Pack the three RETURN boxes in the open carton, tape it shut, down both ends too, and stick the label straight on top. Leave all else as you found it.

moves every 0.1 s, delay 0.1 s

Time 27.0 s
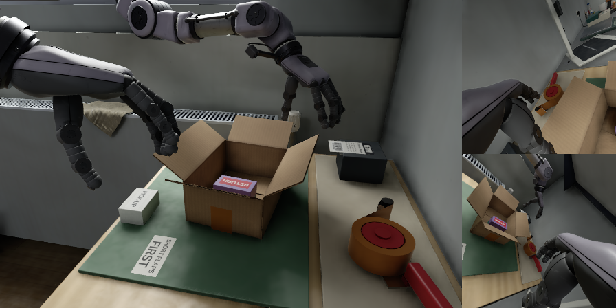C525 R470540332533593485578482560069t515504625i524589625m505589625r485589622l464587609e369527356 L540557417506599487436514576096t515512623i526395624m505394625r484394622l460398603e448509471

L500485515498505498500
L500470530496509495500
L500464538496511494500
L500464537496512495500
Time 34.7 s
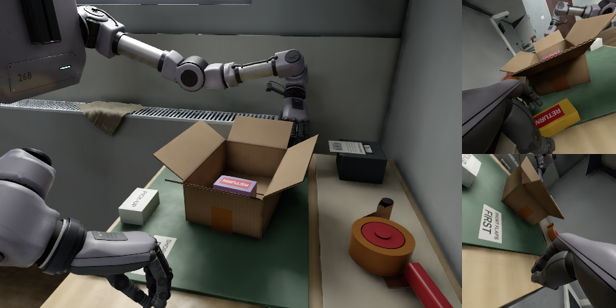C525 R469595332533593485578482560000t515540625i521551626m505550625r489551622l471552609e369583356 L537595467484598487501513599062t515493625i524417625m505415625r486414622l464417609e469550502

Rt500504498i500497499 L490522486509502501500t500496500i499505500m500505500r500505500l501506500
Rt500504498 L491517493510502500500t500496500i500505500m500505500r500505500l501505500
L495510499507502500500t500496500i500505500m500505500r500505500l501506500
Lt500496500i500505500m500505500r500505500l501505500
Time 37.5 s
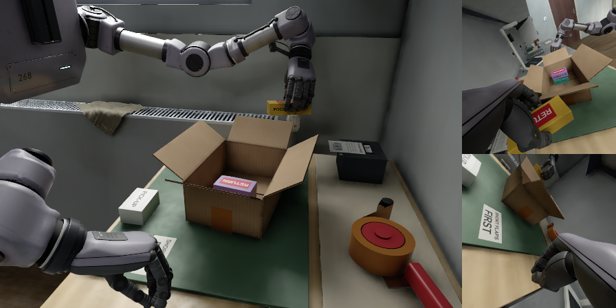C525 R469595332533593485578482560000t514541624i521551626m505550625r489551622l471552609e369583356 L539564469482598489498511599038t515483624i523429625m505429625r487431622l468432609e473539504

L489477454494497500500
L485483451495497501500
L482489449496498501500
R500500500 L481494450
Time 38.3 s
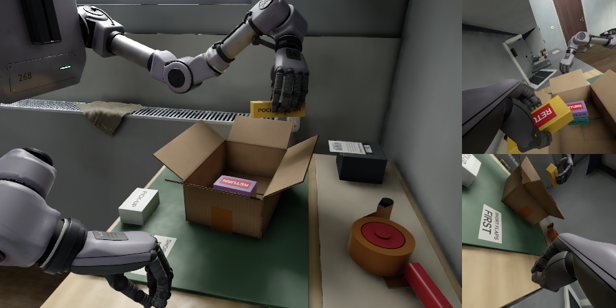C525 R469595332533593485578482560000t514541624i521551626m505550625r489551622l471552609e369583356 L525554429483596479495520598038t515483624i523429625m505429625r487431622l468432609e465547482

L466527472507506500500
L470536486509507499500
L477545498509507500500
L484550507507506500500
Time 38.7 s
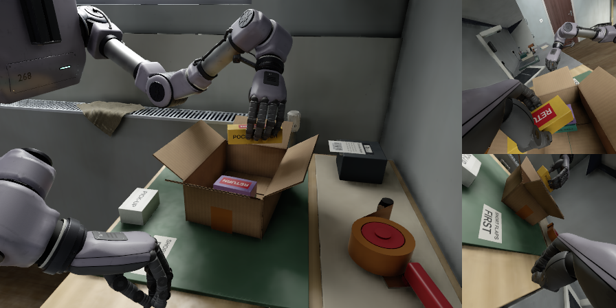C525 R469595332533593485578482560000t514541624i521551626m505550625r489551622l471552609e369583356 L509567417483598492504509600038t515483624i523429625m505429625r487431622l468432609e455555470

L492551513505505500500
L498549514504503500500
L500531509
L500510503
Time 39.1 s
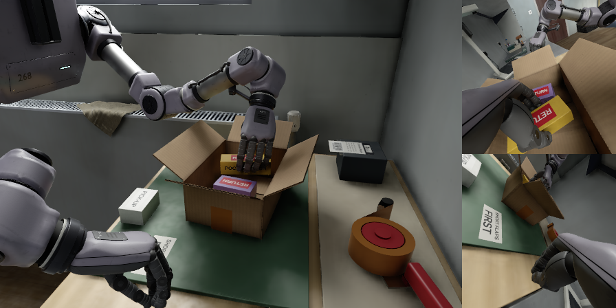C525 R469595332533593485578482560000t514541624i521551626m505550625r489551622l471552609e369583356 L506587422482598500510502599038t515483624i523429625m505429625r487431622l468432609e449564471

L501500499
L501499499
hold
hold
hold
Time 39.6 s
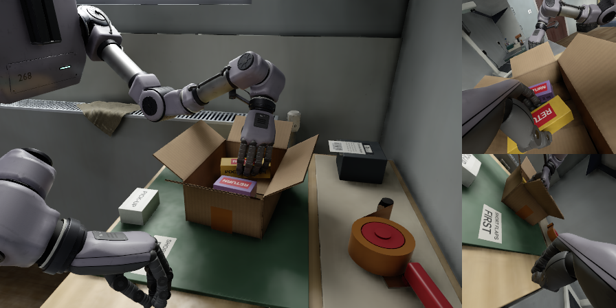C525 R469595332533593485578482560000t514541624i521551626m505550625r489551622l471552609e369583356 L506590423482598501510501599038t515483624i523429625m505429625r487431622l468432609e448565471

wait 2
L502513503501501500500
L504527506
L503527506
L502520504
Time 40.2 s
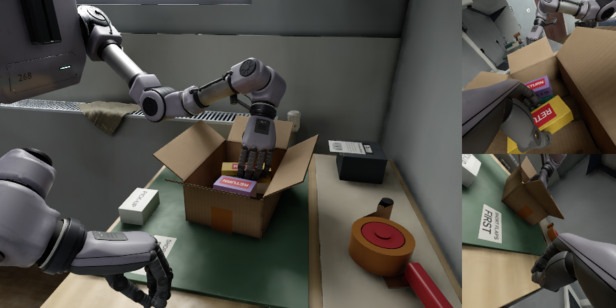C525 R469595332533593485578482560000t514541624i521551626m505550625r489551622l471552609e369583356 L507595424482598502511500599038t515483624i523429625m505429625r487431622l468432609e448566473

L501510501
L501503500500500499500
hold
hold
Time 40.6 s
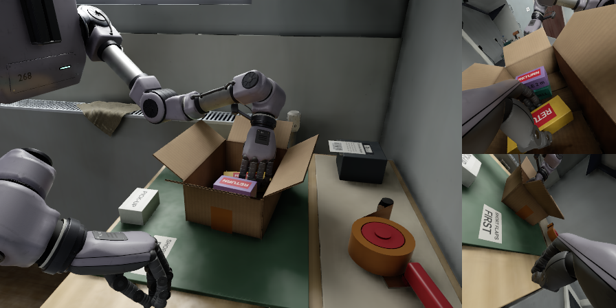C525 R469595332533593485578482560000t514541624i521551626m505550625r489551622l471552609e369583356 L508601425483598502511500599038t515483624i523429625m505429625r487431622l468432609e448568474

Lt500491499i500504499m500502500r500502500
L500498500t500497500i500501500m500501500r500501500
Lt500501500i500499500m500499500r500499500l500499500
L500495499
L500484499498499501500i500499500m500499500r500499500l500498500
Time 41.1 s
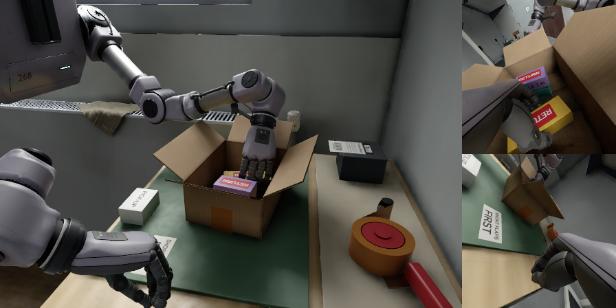C525 R469595332533593485578482560000t514541624i521551626m505550625r489551622l471552609e369583356 L507601425483598502511500599041t515484625i523428625m505429625r487430622l468432609e447568474

L500470500496498501500t500501500i500499500m500498500r500498500
L504458502493496501500t500503500i500497500m500497500r500497500l499497500
L508453504491495502500t500506500i501492500m500492500r499491500l498492500
L515453511489496502500t500508500i501490500m500489500r499487500l498489500
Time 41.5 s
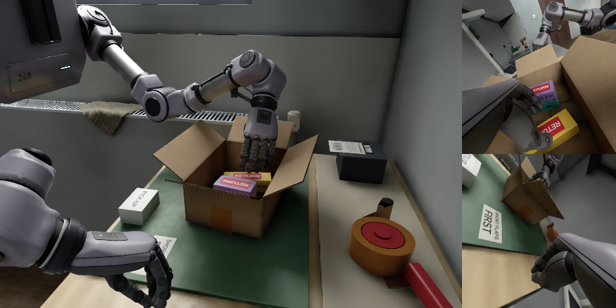C525 R469595332533593485578482560000t514541624i521551626m505550625r489551622l471552609e369583356 L508586425482598493507508599045t515486625i523425625m505426625r487428622l467429609e449567475

L522456518488496502500t500505500i501491500m500490500r499489500l497488500
L526464528488496502500t500502500
L526470537489497501500m500498500l499495500
L519478544492498501500
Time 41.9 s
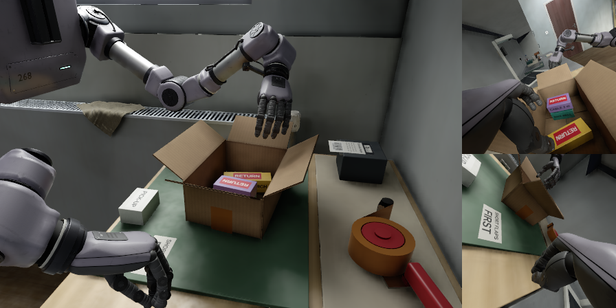C525 R469595332533593485578482560000t514541624i521551626m505550625r489551622l471552609e369583356 L518568434480595475501525597062t515492625i524415626m505415625r486415622l464416609e458562486

L512483549494498501500
L503488552497498502500
L495493552501497502500
L488501551503497502500
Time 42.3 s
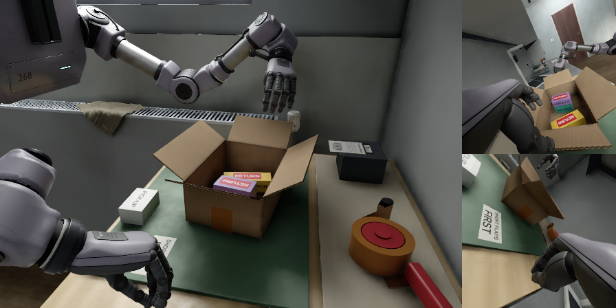C525 R469595332533593485578482560000t514541624i521551626m505550625r489551622l471552609e369583356 L522561455480593468497532595062t515492625i524415625m505415625r486415622l464414609e464561504

L485510549503498503500
L489520546503498503500
L494526540502498502500
L497518524
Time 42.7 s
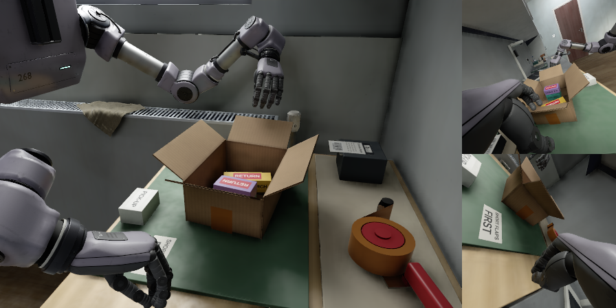C525 R469595332533593485578482560000t514541624i521551626m505550625r489551622l471552609e369583356 L517566476478593472492527596062t515492625i524415625m505415625r486415622l464414609e460566524

L499507508500499501500
hold
L501500499
hold
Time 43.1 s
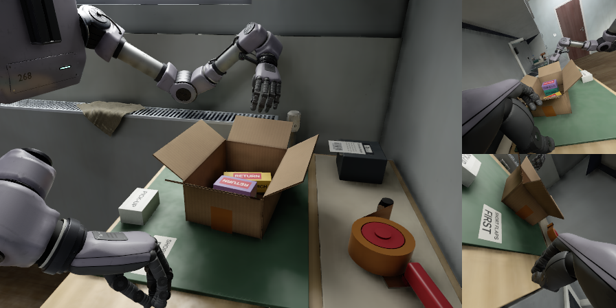C525 R469595332533593485578482560000t514541624i521551626m505550625r489551622l471552609e369583356 L516570480477593471491527596062t515492625i524415625m505415625r486415622l464414610e457568531

hold
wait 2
L500501500
hold
hold
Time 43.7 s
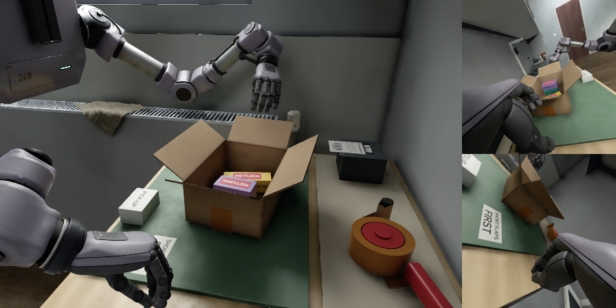C525 R469595332533593485578482560000t514541624i521551626m505550625r489551622l471552609e369583356 L517570480477593472491527596062t515492625i524415625m505415625r486415622l464414610e457568531

hold
R500498500 L500498500
R500492500e500492500 L500492500e500492500
R500484500e500483500 L500483500e500483500
R501477500e500478500 L501477500e501478500
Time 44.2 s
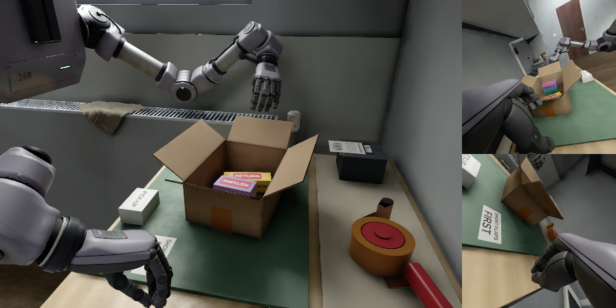C525 R469594332533593485578482560000t514541624i521551626m505550625r489551622l471552609e369582356 L516568480477593472491527596062t515492625i524415625m505415625r486415622l464414610e457567531

R500474500e501477498 L501474500e502477500
R500475500e501478498 L500475500e501478500
R500478500e501479500 L500478500e500479500
R500480500e500480500 L500480500e500480500
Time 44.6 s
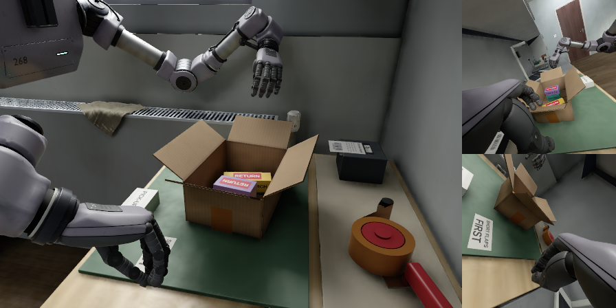C525 R469583332533593485578482560000t514541624i521551626m505550625r489551622l471552609e369572355 L517558480478593472491527596062t515492625i524415625m505415625r486415622l464414610e458557531

R500481500e500480500 L500481500e500480500
R500484500e499481501 L500484500e499482500
R500490500e499485502 L500490500e498486500
hold
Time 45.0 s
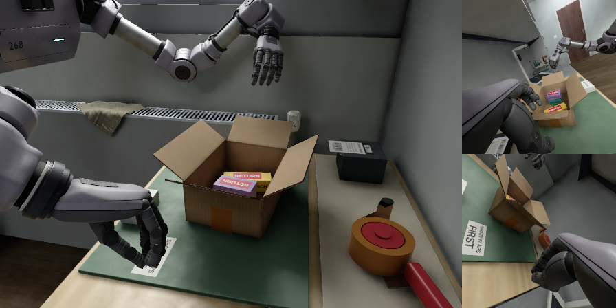C525 R469575332533593485578482560000t514541624i521551626m505550625r489551622l471552609e369563356 L517549480477593472491527596062t515492625i524415625m505415625r486415622l464414610e458548531

hold
hold
hold
hold
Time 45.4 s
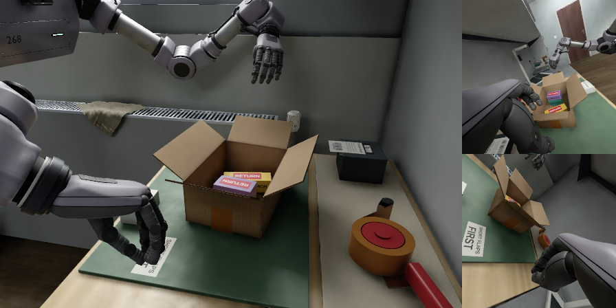C525 R469574332533593485578482560000t514541624i521551626m505550625r489551622l471552609e369562356 L517549480477593472491527596062t515492625i524415625m505415625r486415622l464414610e457547531

B502496503
B510487512
L500500498 B519475523
B525467530
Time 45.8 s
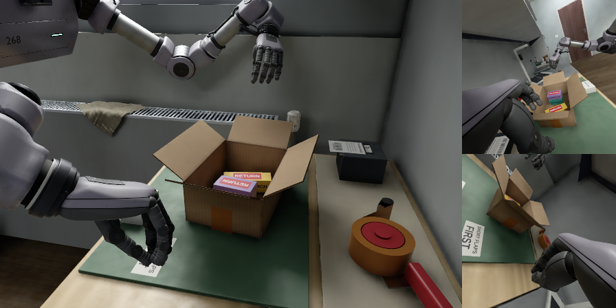C525 R473575331533593486577482561000t514541624i521551626m505550625r489551622l471552609e371562353 L517549480478593471489527596062t515492625i524415625m505415625r486415622l464414610e457547529

B525467529
B519475522
B509488511
hold
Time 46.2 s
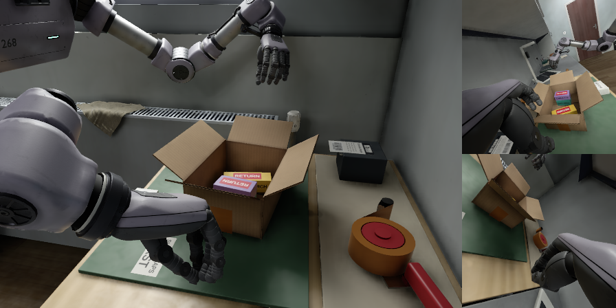C525 R488574323534593488572482567000t514541624i521551626m505550625r489551622l471552609e385562339 L521549475480593469482527594062t515492625i524415625m505415625r486415622l464414610e456547521

hold
hold
hold
hold
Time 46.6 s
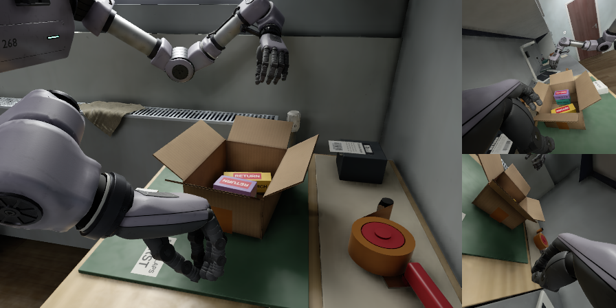C525 R488574325534593489572482567000t514541624i521551626m505550625r489551622l471552609e386562338 L520549477480593469481527594062t515492625i524415625m505415625r486415622l464414610e456547521

hold
hold
hold
hold
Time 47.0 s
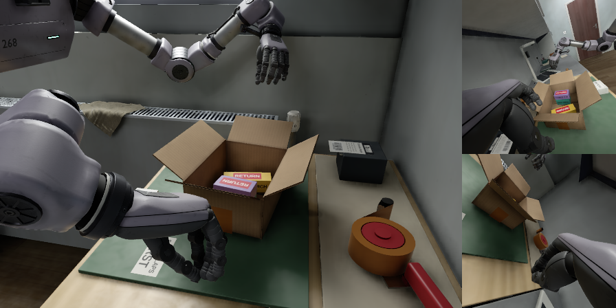C525 R488574325534593489572482567000t514541624i521551626m505550625r489551622l471552609e386562338 L520549476480593469481527594062t515492625i524415625m505415625r486415622l464414610e456547521

Lt513493501i501492499m500497501r500499500
Lt541471495i502476495m500486501r499490500l500498499
Lt554447479i504459485m500462497r498475498l497488495
Lt539430461i505454475m500447485r496459489l495478489
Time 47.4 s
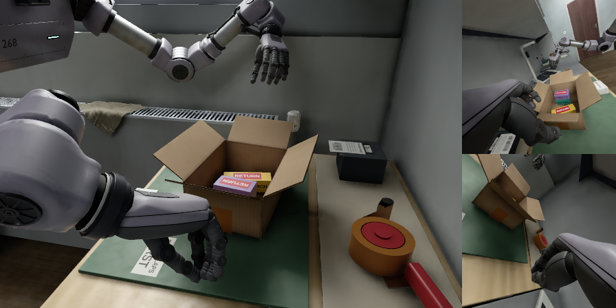C525 R488574324534593489572482567000t514541624i521551626m505550625r489551622l471552609e386562338 L520549476480593469481527594059t544476624i526399623m505406627r485409622l464413609e456547521

Lt499429455i504468478m500454480r496458482l494472483
Lt483454469i502484487r497468480l495477482
Lt483479486i501494494m500489491
Lt491494497m500494494r499492492l499494493
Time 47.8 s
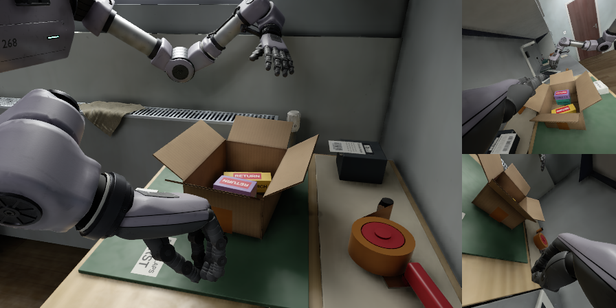C525 R488574324534593489572482567000t514541624i521551626m505550625r489551622l471552609e386562338 L520549476480593469481527594028t561400576i530359599m505353608r480361603l457382590e456547521

R500500501501500500500 Lm500495495l499497497
R498501511506499497500 Lt493497500
R496503522511498494500 L500502501t498499500l500499499
R495504528515498493500 L497517506500498498500t502500499
